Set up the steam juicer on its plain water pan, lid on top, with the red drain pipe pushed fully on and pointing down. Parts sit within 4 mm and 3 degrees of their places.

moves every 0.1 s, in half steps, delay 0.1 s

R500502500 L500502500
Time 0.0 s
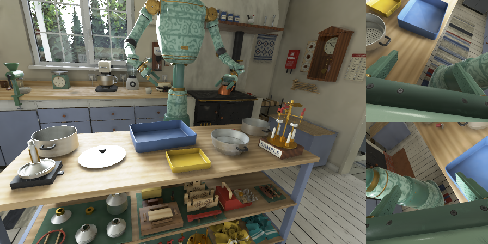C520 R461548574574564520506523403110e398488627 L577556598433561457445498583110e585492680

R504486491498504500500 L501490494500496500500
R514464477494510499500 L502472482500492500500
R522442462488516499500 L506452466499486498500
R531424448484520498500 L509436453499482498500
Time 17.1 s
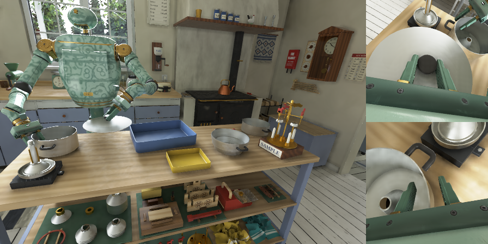C520 R331618448563573474463500407046e259564522 L409582463440566454439500579035e450555560

R500502500500500500468
hold
hold
hold
R500484500
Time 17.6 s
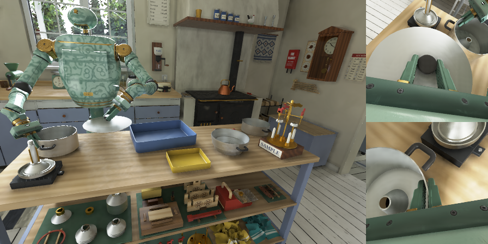C520 R331618448564573475463500407007e259564522 L409582463440566454439500579035e450555560

R500464500
R500446498500498500500
R498434498500496498500
R496422496502492498500
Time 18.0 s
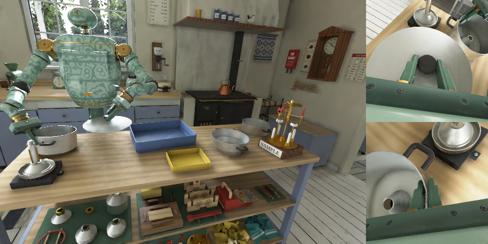C520 R331612448563573474463499407008e256563522 L409582463440566454439500579035e450555560

R495414493502488498500
R494412485502488498500
R490420481502488498500
R486442478502490498500
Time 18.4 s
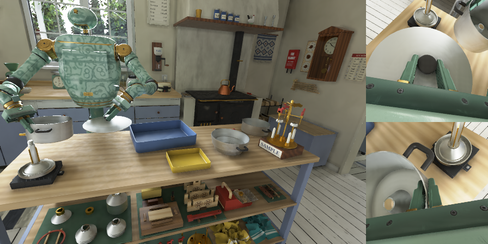C520 R330594446565573479471499404008e252556517 L409582463440566454439500579035e450555560

R488464479500492498500
R494482485500496498500
hold
R500498502
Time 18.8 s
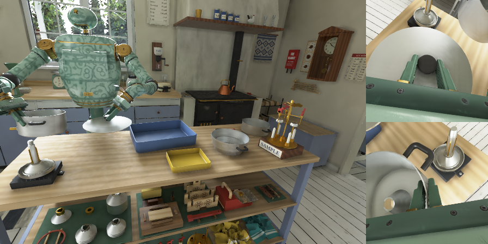C520 R328586441566573483477498403008e252551512 L409582463440566454439500579035e450555560

R500498504504500498500
hold
hold
hold
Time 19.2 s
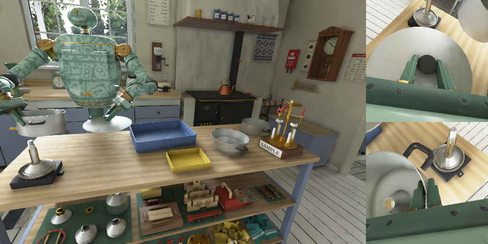C520 R328586441566573483477499403008e252551512 L409582463440566454439500579035e450555560

R500498502504500498500 B500501500
B500503500
R500500502 B499505500
B498507500
L502500504 B498509500
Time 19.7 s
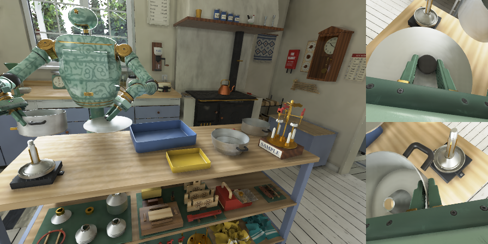C520 R329586442567573484477500403008e254551512 L410582463440566454439500579035e451555560

B498511501
B498513501
B498516500
B497518500
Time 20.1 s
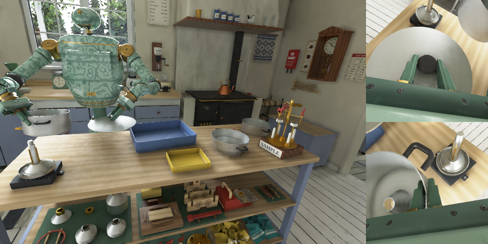C520 R334586443567573484477500403008e258551514 L414582465440566454439500579035e456555562

B496520501
B496522501
B496524501
B496525501
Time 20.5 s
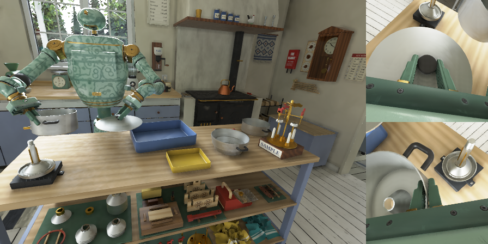C520 R342586446567573484477500403008e267551517 L423582468440566454439500579035e464555565

B495527501
B495530501
B495532501
B494533501
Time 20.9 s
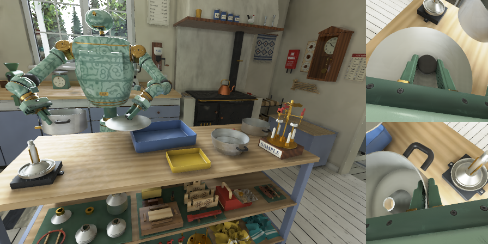C520 R353586450567573484477500403008e278551520 L434582472441566454439500579035e475555569

B494534501
B494537501
B493538501
B493540501
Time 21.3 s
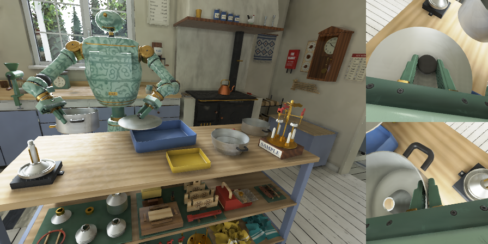C520 R366586455567573484477500403008e292551525 L447582477441566454438500579035e489555575

B493541501
B493543501
B492544502
B492545502
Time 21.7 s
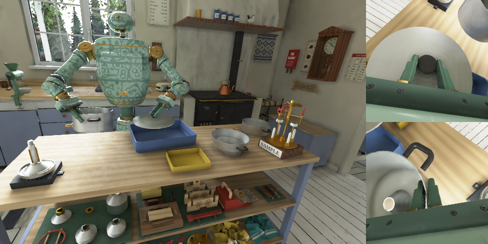C520 R386586461567573485478500403008e310551531 L466582484441566453438500578035e507555581

B492547502
B492548501
B491549501
B491551502
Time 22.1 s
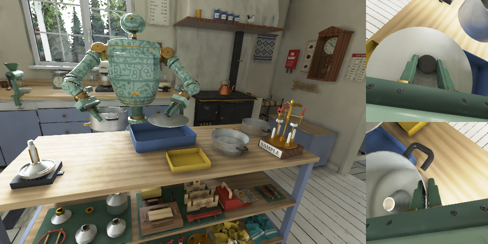C520 R406586468567573485478500402008e329551538 L486582491441566453438500578035e526555589

B491551502
B491552502
B491553502
B491554501
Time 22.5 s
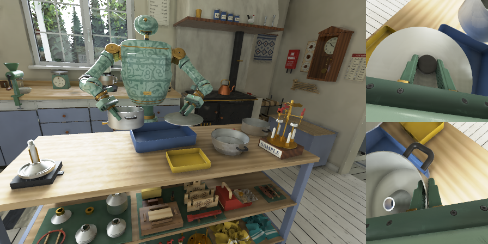C520 R428586476567573485479500402008e351551545 L508582500441566453437500578035e547555598

B490555501
B490556502
L500500502 B490556502
B490556502
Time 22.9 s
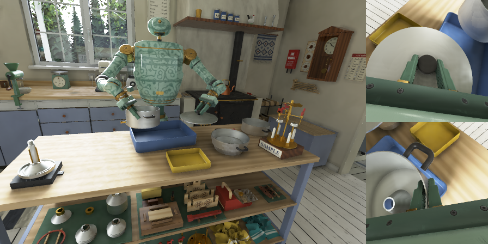C520 R451586485567573486479500402008e374551553 L531582509442566453437500578035e570555607

B490557502
B491557502
B490558502
B490558502
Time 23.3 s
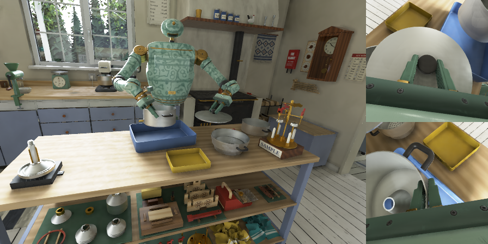C520 R475586494567573486480500402008e397551562 L555582518442566452436500577035e593555616

B490558502
B490558502
B490558502
B490558502
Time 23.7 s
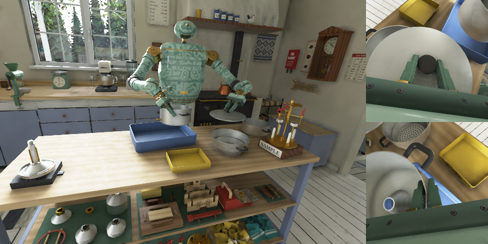C520 R500586503567573486480500402008e422551571 L580582528442566452436500577035e617555626

B490559502
L474486512498502498500 B490558501
B490556501
L493498503 B490556502
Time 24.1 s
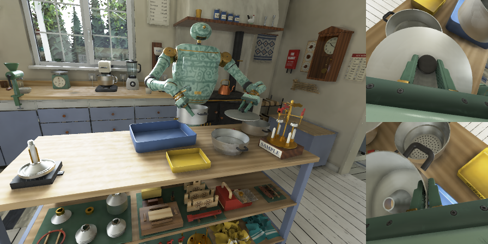C520 R525586512567573487481500402008e443551581 L605583538442565452436500577035e641555637

B490557502
B490557502
B490556502
B491554502
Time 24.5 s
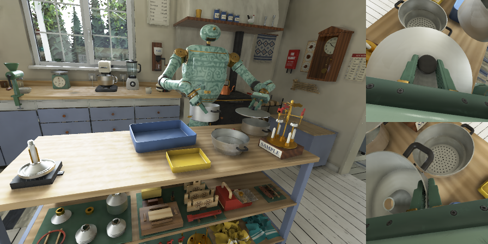C520 R548584525568572486482499402008e468551589 L628581551442565451436501577035e663555645

B492553501
B491553501
B490552502
B491550502
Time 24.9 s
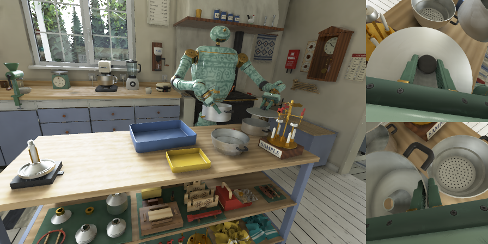C520 R571586531567573487482500402008e491551597 L650582557442566451435500576035e685555653

B492549502
B492548501
B492547501
B491547502
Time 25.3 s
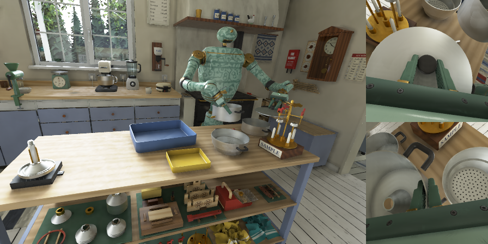C520 R589588537568572488482501402008e511551605 L668583563443567452435500576035e706555664

B491546502
B493543501
B494542501
B493540501
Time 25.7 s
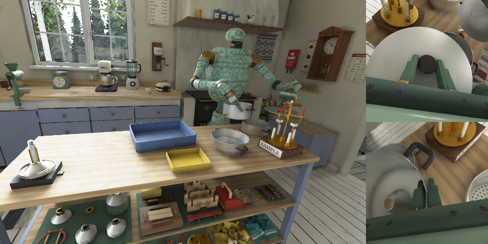C520 R610586547567573488483500401008e530551613 L690583574443566451434500575035e725555673

B493539502
B493537502
B494535501
B494534501
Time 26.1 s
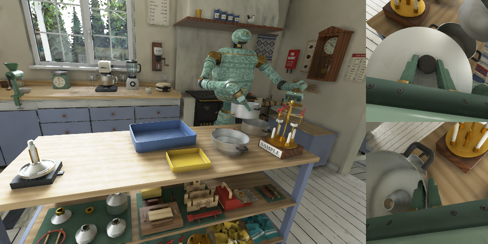C520 R627586554567573488483500401008e547551619 L706583581443566450434500575035e740555680

B494532501
B495530501
B495528501
B495526501
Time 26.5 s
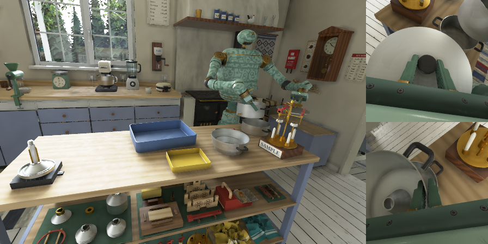C520 R640586560568573488484500401008e560551624 L719583587443566450434500575035e754555686

B496524500
B497523500
B497521501
B497518501
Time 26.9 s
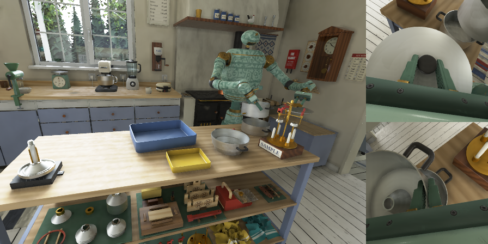C520 R650586564568573489484500401008e570551629 L729583591444566450434500575035e763555691

B497516501
B497514500
B498512500
B498510500
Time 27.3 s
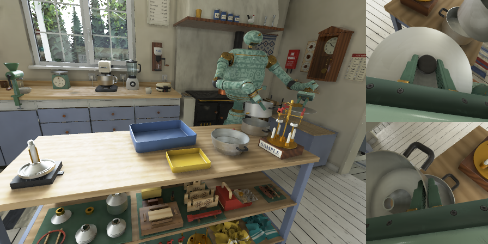C520 R657586567568573489484500401008e577551631 L736583594444566450434500575035e770555694

B498508501
B499506500
B500504500
hold
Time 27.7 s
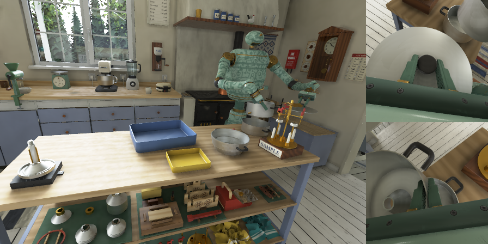C520 R661586568568573489484500401008e580551633 L740583596444566450434500575035e774555696

hold
hold
hold
hold
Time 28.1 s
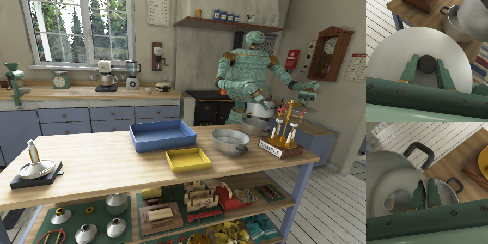C520 R661586568568573489484500401008e581551633 L740583596444566450434500575035e774555696

R483508484506506501500
R466520465510514502500
R450528445512520502500
R441528436514524503500
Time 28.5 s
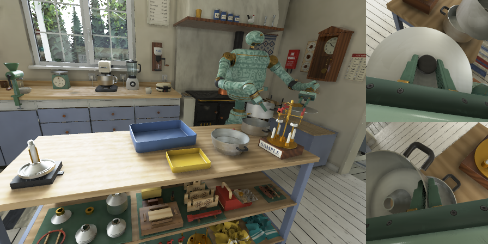C520 R659588566567573488481501402008e581550632 L740583596444566450433500575035e774555696

R448522445512522502500
R463512462510516502500
R479504482506510501500
R491496494504504501500
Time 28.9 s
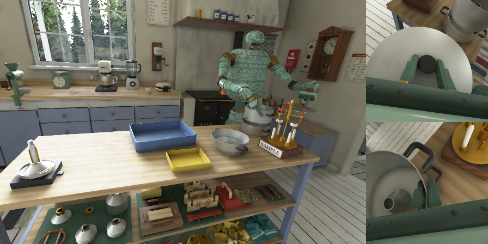C520 R647594553563576483465508407008e585547629 L740583596444566450433500575035e774555696

hold
hold
hold
hold
R501494504
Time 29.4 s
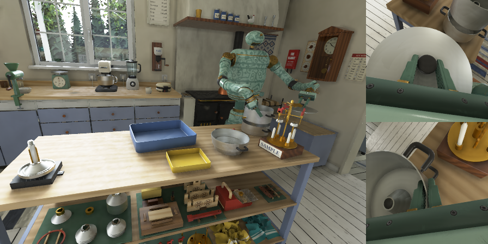C520 R646594551562577483464508407008e585547628 L740583596444566450434500575035e774555696

R501492506
hold
hold
hold
R500510502
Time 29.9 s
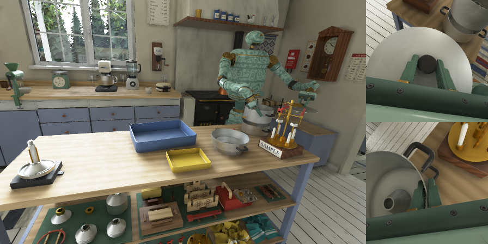C520 R646594552562577483464508407008e585547629 L740583596444566450434500575035e774555696

R502524502503498496500
R502526502
R500520502
R497516504
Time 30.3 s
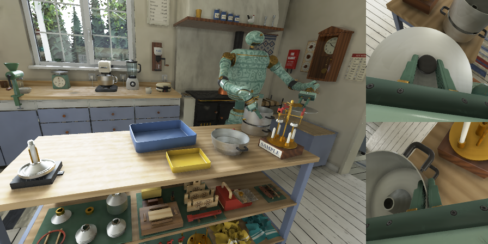C520 R647598552563576483465509407008e587548629 L740583596444566450433500575035e774555696

R499512504
hold
hold
R499502504500500500528
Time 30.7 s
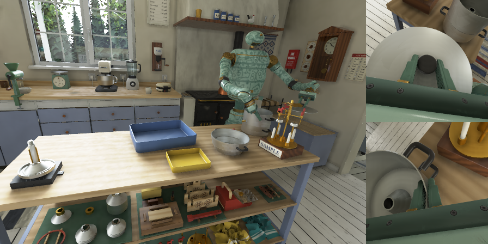C520 R647601552563576483464509407008e588548629 L740583596444566450434500575035e774555696

hold
hold
hold
R500494502
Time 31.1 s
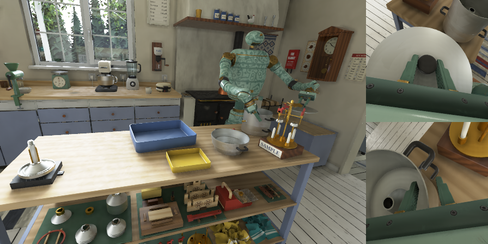C520 R647602552563576483464508407036e588549629 L740583596444566450433500575035e774555696

R489476504
R476458508
R466444510
R463438511498498500500
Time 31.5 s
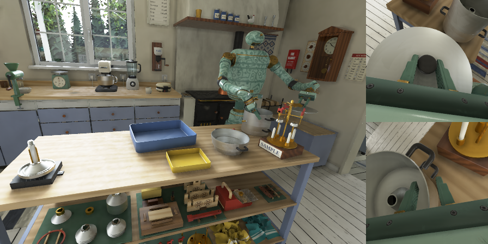C520 R644597553563576483464509407036e584548630 L740583596444566450434500575035e774555696

R459438512493494503500
R455440514486488508500
R450444515479482512500
R446450516475478513500
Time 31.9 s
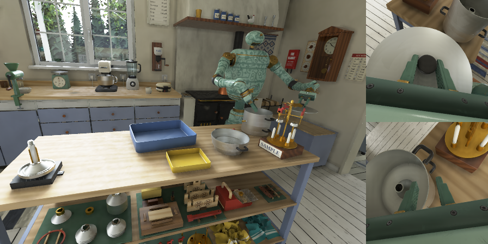C520 R636584555561577481468503405036e573545632 L740583596444566450434500575035e774555696

R444458518475476513500
R441466519475476515500
R437480520475478515500
R439490521475478513500
